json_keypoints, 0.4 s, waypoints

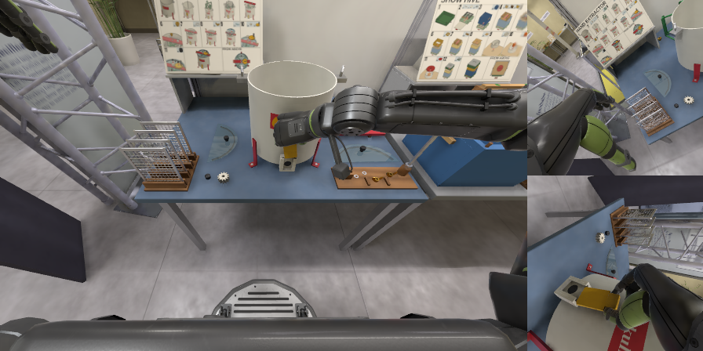R 498 -75 885, 71 -12 -70, 1 99 -16, 12, tips 15 28 124, 15 64 125, 6 45 63, -10 42 56, -22 42 51. L 395 361 1122, 0 0 -100, -100 0 0, 96, tips 15 12 123, 21 -106 124, 4 -106 125, -13 -107 122, -28 -104 102. Base. Camera 98 1 1207, 64 0 -77, 0 -100 0
{"right": {"points": [413.4, -60.5, 968.0, 498.3, -90.4, 887.0, 498.6, -59.0, 882.0], "thumb": [15.4, 27.7, 124.3], "index": [14.9, 64.4, 125.4], "middle": [6.5, 44.5, 62.8], "ring": [-9.7, 42.0, 56.2], "little": [-21.9, 41.9, 51.1]}, "left": {"points": [394.9, 361.5, 1242.2, 336.6, 361.3, 1122.4, 452.6, 361.3, 1122.1], "thumb": [15.1, 12.0, 123.1], "index": [21.1, -105.7, 124.2], "middle": [4.0, -106.2, 125.3], "ring": [-12.5, -106.9, 121.5], "little": [-28.1, -104.4, 102.2]}, "base": [0.0, 0.0, 0.000]}

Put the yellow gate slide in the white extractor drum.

{"right": {"points": [416.6, -59.9, 967.0, 501.7, -84.0, 885.2, 501.8, -64.2, 882.0], "thumb": [17.3, 51.7, 116.3], "index": [18.9, 40.2, 116.4], "middle": [6.5, 44.6, 62.7], "ring": [-9.8, 41.4, 56.4], "little": [-21.3, 41.0, 51.8]}, "left": {"points": [394.8, 361.4, 1242.3, 336.5, 361.2, 1122.4, 452.5, 361.3, 1122.2]}, "base": [0.1, -0.1, 0.000]}
